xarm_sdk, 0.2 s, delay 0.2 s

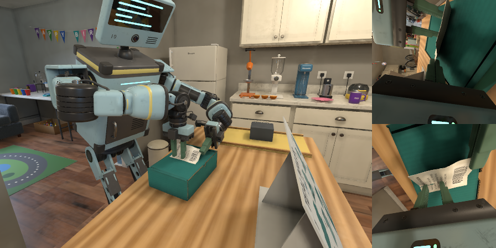R 459 -71 938, 0 0 -100, 99 13 0, 28. L 533 -15 951, 10 -92 -37, -5 36 -93, 0. Base. Camera 892 -590 1274, -58 76 -30, 80 60 -1
right.set_servo_cartesian([458.8, -71.3, 937.6, 179.8, -0.3, 97.2])
right.set_gripper_position(218)
left.set_servo_cartesian([533.3, -14.8, 951.0, -111.6, -0.7, -173.4])
left.set_gripper_position(0)
base.move(0.0, 0.0, 0.0)

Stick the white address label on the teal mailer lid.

right.set_servo_cartesian([458.0, -72.1, 932.8, 180.0, -0.2, 97.1])
left.set_servo_cartesian([533.3, -14.8, 950.9, -111.4, -1.1, -173.4])
base.move(0.0, 0.2, 0.0)
